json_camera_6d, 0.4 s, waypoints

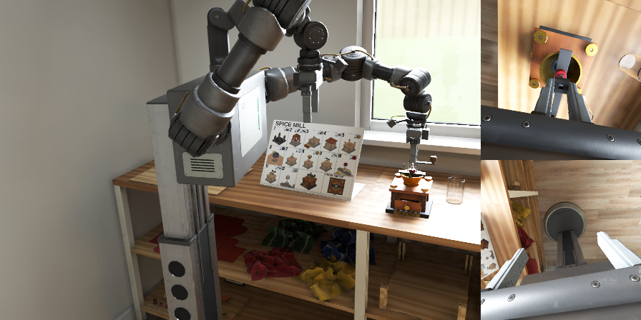R 196 -131 1225, 6 94 33, -31 33 -89, 110. L 630 -6 1608, 6 94 33, 46 -32 83, 21. Base. Camera 755, -6 -94 -33
{"right": {"position": [0.196, -0.131, 1.225], "rotation": [0.947, 0.047, -0.318, -0.315, 0.328, -0.891], "gripper": 0.110}, "left": {"position": [0.630, -0.006, 1.608], "rotation": [-0.885, -0.102, 0.454, 0.461, -0.321, 0.827], "gripper": 0.021}, "base": [0.000, 0.000, 0.000]}

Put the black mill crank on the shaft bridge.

{"right": {"position": [0.196, -0.131, 1.224], "rotation": [0.947, 0.047, -0.318, -0.315, 0.328, -0.890], "gripper": 0.110}, "left": {"position": [0.630, -0.004, 1.609], "rotation": [-0.885, -0.100, 0.454, 0.461, -0.321, 0.827], "gripper": 0.000}, "base": [0.000, 0.000, 0.000]}
